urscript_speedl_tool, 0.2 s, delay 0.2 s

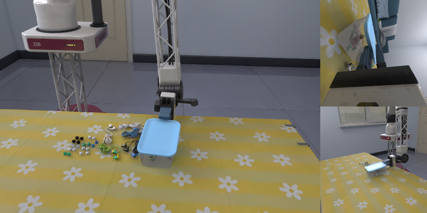R 24 476 762, -16 10 -98, -2 -100 -10, 14. Camera 558, 1 49 87, 100 -2 0

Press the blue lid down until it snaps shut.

speedl(in_tool([-0.002, -0.007, -0.037, 0.00, 0.00, 0.00]), a=5)
rq_move(217)
